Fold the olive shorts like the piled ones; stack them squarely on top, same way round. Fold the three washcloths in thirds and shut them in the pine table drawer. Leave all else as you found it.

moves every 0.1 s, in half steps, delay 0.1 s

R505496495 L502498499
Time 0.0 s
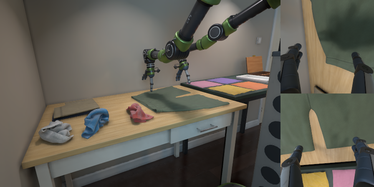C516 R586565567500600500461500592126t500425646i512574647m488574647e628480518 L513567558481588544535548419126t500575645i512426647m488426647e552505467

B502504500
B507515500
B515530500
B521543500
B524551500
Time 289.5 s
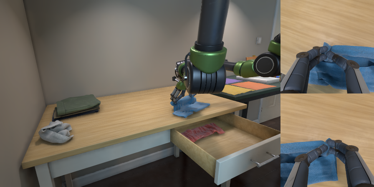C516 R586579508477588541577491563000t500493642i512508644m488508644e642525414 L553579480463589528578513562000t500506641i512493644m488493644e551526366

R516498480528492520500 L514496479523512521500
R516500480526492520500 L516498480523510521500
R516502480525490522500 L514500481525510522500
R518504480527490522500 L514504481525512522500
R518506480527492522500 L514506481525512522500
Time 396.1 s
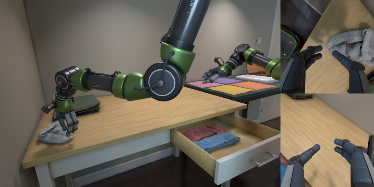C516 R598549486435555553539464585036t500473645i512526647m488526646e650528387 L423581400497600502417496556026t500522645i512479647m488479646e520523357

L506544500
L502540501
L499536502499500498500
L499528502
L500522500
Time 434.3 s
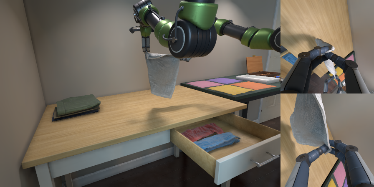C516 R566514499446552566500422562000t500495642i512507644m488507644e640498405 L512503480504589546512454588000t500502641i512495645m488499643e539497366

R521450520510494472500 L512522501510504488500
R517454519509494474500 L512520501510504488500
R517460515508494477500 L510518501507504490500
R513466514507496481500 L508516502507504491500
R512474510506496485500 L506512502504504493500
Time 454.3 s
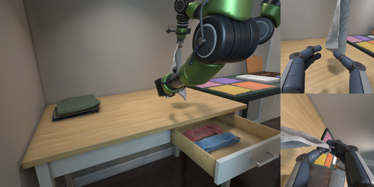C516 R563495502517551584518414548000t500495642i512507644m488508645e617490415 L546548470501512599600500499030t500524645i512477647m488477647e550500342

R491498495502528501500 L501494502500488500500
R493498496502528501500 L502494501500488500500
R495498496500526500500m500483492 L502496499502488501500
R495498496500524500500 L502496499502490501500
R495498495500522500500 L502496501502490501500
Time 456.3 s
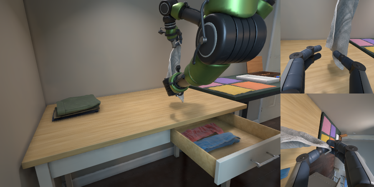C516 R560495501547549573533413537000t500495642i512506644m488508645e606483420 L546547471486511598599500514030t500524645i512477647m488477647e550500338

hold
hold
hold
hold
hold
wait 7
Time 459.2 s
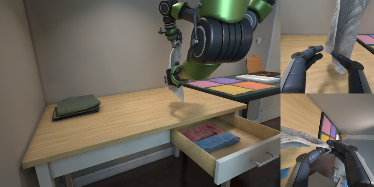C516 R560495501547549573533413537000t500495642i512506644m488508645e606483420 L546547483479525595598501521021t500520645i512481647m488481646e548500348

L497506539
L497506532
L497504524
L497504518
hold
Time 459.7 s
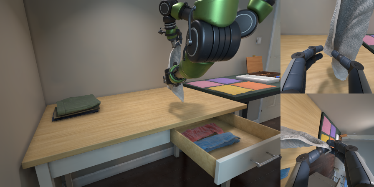C516 R560495501547549573533413537000t500495642i512506644m488508645e606483420 L545549490479526594598501521022t500520645i512481647m488481646e548500355

hold
hold
hold
hold
hold
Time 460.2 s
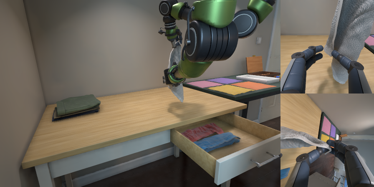C516 R560495501547549573533413537000t500495642i512506644m488508645e606483420 L545549491479526594598501521022t500520645i512481647m488481646e547500356

hold
hold
hold
hold
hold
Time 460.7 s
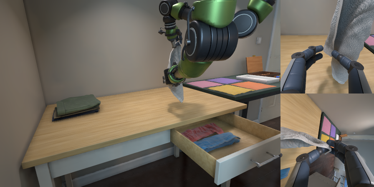C516 R560495501547549573533413537000t500495642i512506644m488508645e606483420 L545549492479526594598501521022t500520645i512481647m488481646e547500356

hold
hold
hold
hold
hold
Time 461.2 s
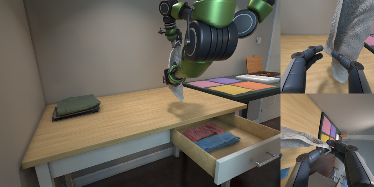C516 R560495501547549573533413537000t500495642i512506644m488508645e606483420 L545549491479526594598501521022t500520645i512481647m488481646e547500356

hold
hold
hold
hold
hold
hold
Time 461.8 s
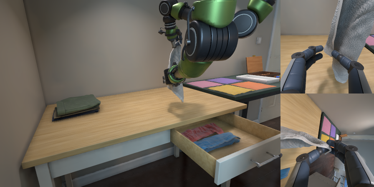C516 R560495501547549573533413537000t500495642i512506644m488508645e606483420 L545549491479526594598501521022t500520645i512481647m488481646e547500356

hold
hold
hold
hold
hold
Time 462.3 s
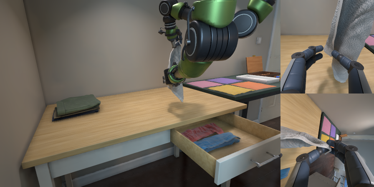C516 R560495501547549573533413537000t500495642i512506644m488508645e606483420 L545549491479526594598501521022t500520645i512481647m488481646e547500356

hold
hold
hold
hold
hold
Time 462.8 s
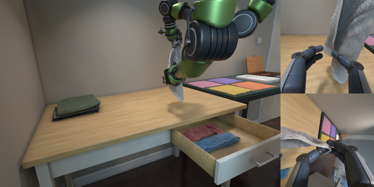C516 R560495501547549573533413537000t500495642i512506644m488508645e606483420 L545549491479526594598501521022t500520645i512481647m488481646e547500356

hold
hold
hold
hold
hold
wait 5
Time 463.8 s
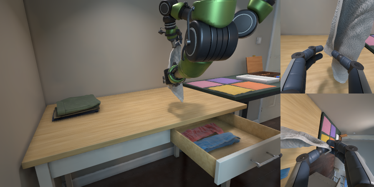C516 R560495501547549573533413537000t500495642i512506644m488508645e606483420 L545549491479526594598501521022t500520645i512481647m488481646e547500356

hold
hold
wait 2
L504498493t500504500i500496500m500496500
L506496487
L508494479
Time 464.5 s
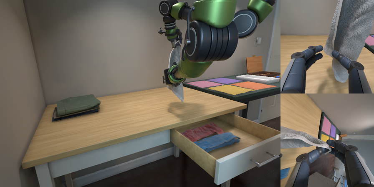C516 R560495501547549573533413537000t500495642i512506644m488508645e606483420 L545549491479526594598501521026t500522645i512479647m488479646e548500355

L509494474
L512494472
L514492473
L517494476
L515494483
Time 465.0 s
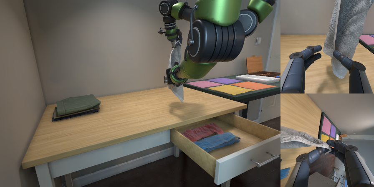C516 R560495501547549573533413537000t500495642i512506644m488508645e606483420 L547548486480526594598501521029t500524645i512477647m488477647e548500350

L511496489
hold
L505498497
hold
hold
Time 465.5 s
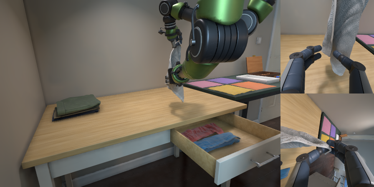C516 R560495501547549573533413537000t500495642i512506644m488508645e606483420 L548547485479526594598501521029t500524645i512477647m488477647e548500349

hold
hold
hold
hold
hold
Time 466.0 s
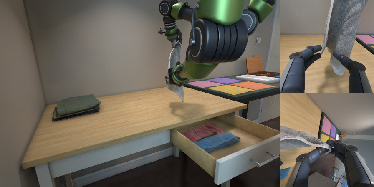C516 R560495501547549573533413537000t500495642i512506644m488508645e606483420 L548548485479526594598501521029t500524645i512477647m488477647e548500349

hold
hold
hold
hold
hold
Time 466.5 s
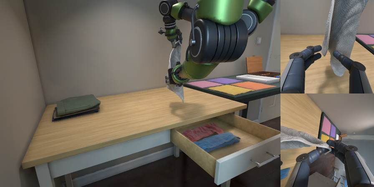C516 R560495501547549573533413537000t500495642i512506644m488508645e606483420 L548547485479526594598501521029t500524645i512477647m488477647e548500349

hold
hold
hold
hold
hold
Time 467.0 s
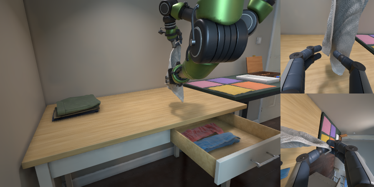C516 R560495501547549573533413537000t500495642i512506644m488508645e606483420 L548547485479526594598501521029t500524645i512477647m488477647e548500349

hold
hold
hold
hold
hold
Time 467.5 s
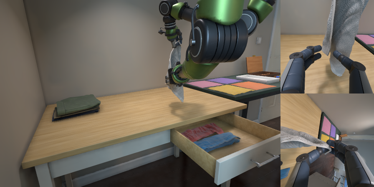C516 R560495501547549573533413537000t500495642i512506644m488508645e606483420 L548547485479526594598501521029t500524645i512477647m488477647e548500349

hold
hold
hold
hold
L504498499
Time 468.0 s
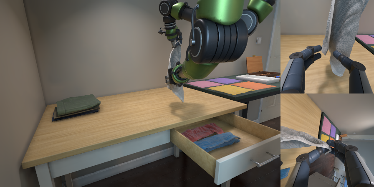C516 R560495501547549573533413537000t500495642i512506644m488508645e606483420 L548547485479526594598501521029t500524645i512477647m488477647e548500349

L508498502
L510500507
L509502513
L503502518
L498504520
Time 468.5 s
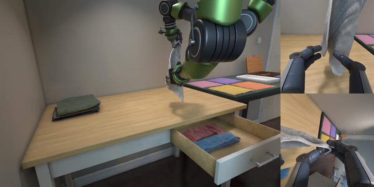C516 R560495501547549573533413537000t500495642i512506644m488508645e606483420 L549548487479526594598500521029t500524645i512477647m488477647e548500351

L496504522
L494502521
L495504517
L496502513
hold
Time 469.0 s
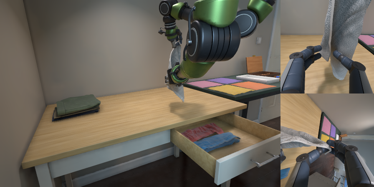C516 R560495501547549573533413537000t500495642i512506644m488508645e606483420 L548549491479526594598501521029t500524645i512477647m488477647e548500355

hold
hold
hold
hold
hold
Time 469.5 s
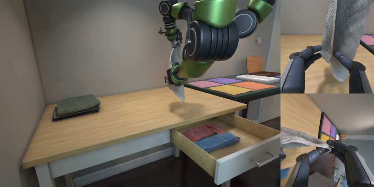C516 R560495501547549573533413537000t500495642i512506644m488508645e606483420 L548549491479526594598501521029t500524645i512477647m488477647e548500356

hold
hold
hold
hold
hold
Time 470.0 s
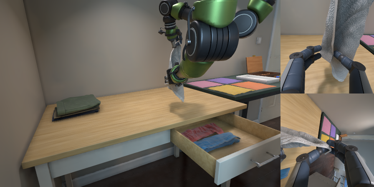C516 R560495501547549573533413537000t500495642i512506644m488508645e606483420 L548549491479526594598501521029t500524645i512477647m488477647e548500356

hold
hold
hold
hold
L502500499t500498500i500503500m500502500
L504500499t500496499i500503499m500503499
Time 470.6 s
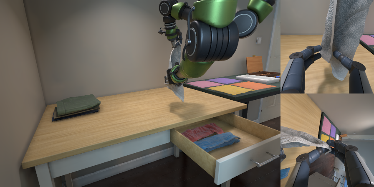C516 R560495501547549573533413537000t500495642i512506644m488508645e606483420 L548549491479526594598501521029t500523645i512478647m488477647e548500356

Lt500488496i500510497m500509497
L504500501t500498500i500501500m500502500
Lt500492497i500507498m500506498
Lt500502502i500499501m500499501
Lt500496499i500503499m500503499
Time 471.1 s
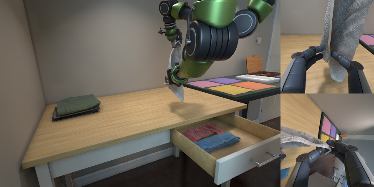C516 R560495501547549573533413537000t500495642i512506644m488508645e606483420 L548549492479526594598501521013t500515643i512485645m488484645e548500356

Lt500491497i500507498m500507498
L502498499t500481491i500515494m500515495
L504498499t500480490i500517494m500516494
Lt500487494m500512496
Lt500488494m500511496
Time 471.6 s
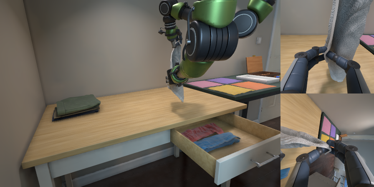C516 R560495501547549573533413537000t500495642i512506644m488508645e606483420 L549549492479526594598501521000t500506640i512492643m488491643e548500356

Lt500486493i500513495m500513495
Lt500485492
Li500514494
Lt500484492m500513494
hold
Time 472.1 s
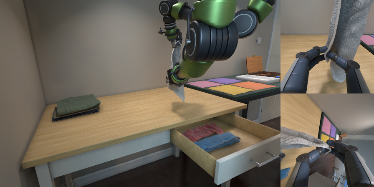C516 R560495501547549573533413537000t500495642i512506644m488508645e606483420 L549549492479526594598501521000t500506641i512493644m488492643e548500356

Lm500514494
Li500514493
Lt500484491
Li500515493
hold
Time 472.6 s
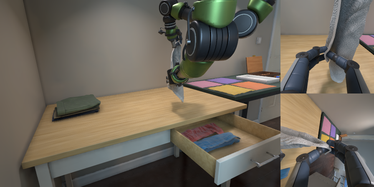C516 R560495501547549573533413537000t500495642i512506644m488508645e606483420 L549549492479526594598501521000t500506641i512493644m488492644e548500356

hold
hold
hold
hold
hold
hold
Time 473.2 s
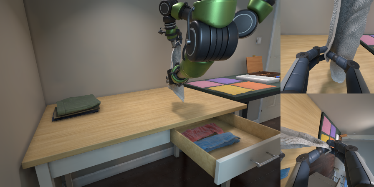C516 R560495501547549573533413537000t500495642i512506644m488508645e606483420 L549549492479526594598501521000t500506641i512493644m488492644e548500356

hold
R503498497500498500500 L499496496
R505498495500494500500 L496494493
R510500494500490500500 L493490488
R514500494500486500500 L490486485
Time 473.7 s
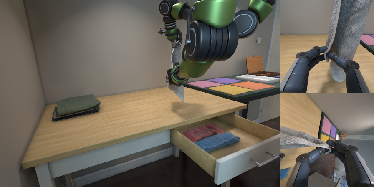C516 R560495501546549574533413537000t500495642i512506644m488508645e607484420 L548549492479526594598501521000t500506641i512493644m488492644e548500355

R519500493500484500500 L486482482499502504500
R519498491499480502500 L481480478495504509500
R524500488498476499500 L478476475493508517500
R525502486498474499500m500483491 L477474471489510524500
R530504483498472499500 L476472468488510528500
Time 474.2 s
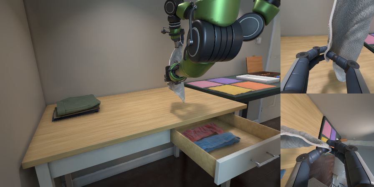C516 R563495500536550579528414542000t500495642i512506644m488508645e613488416 L545546488481527594598506518000t500506641i512493644m488492644e548500350

R530504483500472500500 L476472466488510528500
R530504481500470500500 L477472464488512528500
R529506479500470500500 L477470464488512528500
R529508479500470500500 L479470463488512530500
R527510477500470500500 L479470463488512530500m500514494
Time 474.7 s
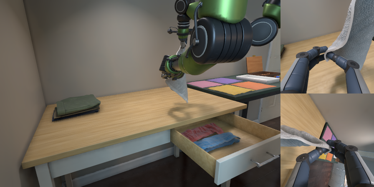C516 R568497497520550584519414547000t500495642i512506644m488507645e622493411 L540540482483531593596525509000t500506641i512493644m488492644e549500344

R527510477498470499500 L482470462488512530500
R528512475498470499500 L484470462488512528500
R528512473498470499500 L484468462488510528500
R528514473500470500500 L486468461488510528500
R529516471500470500500 L488466461488512530500t500483491
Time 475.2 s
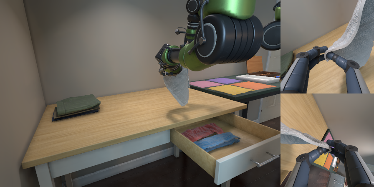C516 R573499492502551586509414551000t500495642i512506644m488507645e632497404 L537535474484535592590544499000t500506641i512493644m488493644e550500339

R527518470500470500500 L489466459488512530500
R527518470500470500500 L490468460486512529500
R527518470500470500500 L492466460488512528500m500514494
R526520468500470500500 L494466461488512528500i500515493
R526522466498470499500 L495466459488512528500
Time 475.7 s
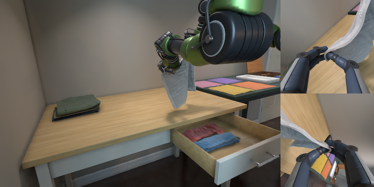C516 R577503487485551585498414552000t500495642i512506644m488507645e642500396 L535529467484540590579559488000t500505641i512493644m488493644e551499335

R524522465498470499500 L497466460488512528500
R524522465498470499500 L499466460488512528500m500515493
R525524463498470499500 L501466461488512530500
R525526463500470500500 L501466461488512530500
R523526463500470500500 L501466461488512530500
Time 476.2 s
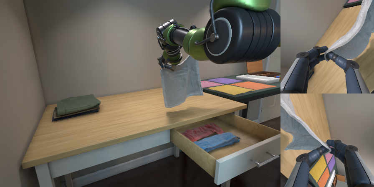C516 R581507481468552579488415551000t500495642i512506644m488507645e651500388 L534522459484544588565572476000t500505641i512493644m488493644e552499331

R521526462500472500500 L503466461488512528500
R520528460500478500500 L505466460488512528500
R520528460500484500500 L507468460488512528500
R518522457 L509474459488512528500
R518514459 L509482459488512528500
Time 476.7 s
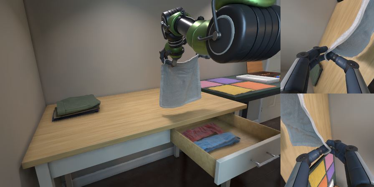C516 R585513473456552573480415549000t500495642i512506644m488507645e659499379 L534516452482548586548580465000t500505641i512493644m488493644e552498328

R516508459 L511490460488512530500
R518504459 L511494460488512530500
R518502459 L514498458488512530500
R520502460 L514500458488510528500
R520502460 L512502458490508520500
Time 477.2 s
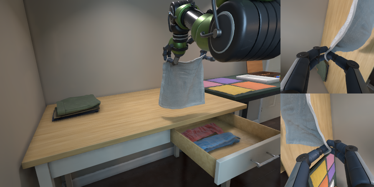C516 R588514466456552573479415548000t500495642i512506644m488507645e665497373 L537515444479551583529584455000t500505641i512493644m488493644e550497323

R519502462 L512502458494506515500
R518502464 L511502460
R517502467 L510502463
R516502473 L508502471
R512502480 L506502477
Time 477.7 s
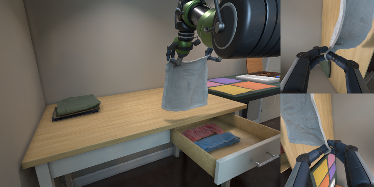C516 R591515459456552573479415548000t500495642i512506644m488507645e672495368 L539515437478552582520585451000t500505641i512493644m488493644e549495316

R508500488
hold
hold
hold
hold
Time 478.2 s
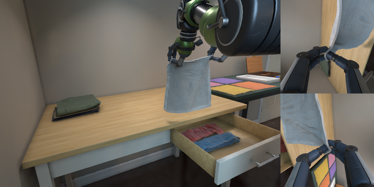C516 R593515457456552573479415548000t500495642i512506644m488507645e673494367 L539516435478552582520585451000t500505641i512493644m488493644e549495315

hold
R500500500
hold
hold
hold
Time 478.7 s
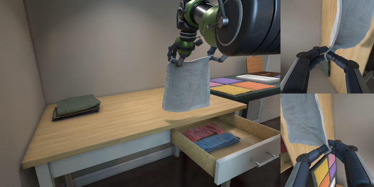C516 R593515457456552573479415548000t500495642i512506644m488507645e673494367 L539516435478552582520585451000t500505641i512493644m488493644e549495315

hold
hold
hold
R501500498
hold
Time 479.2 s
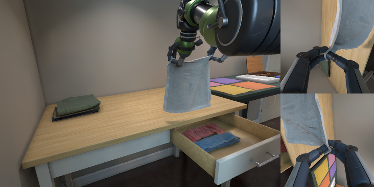C516 R593515457456552573479415548000t500495642i512506644m488507645e673494367 L539516435478552582520585451000t500505641i512493644m488493644e549495315

hold
hold
hold
hold
hold
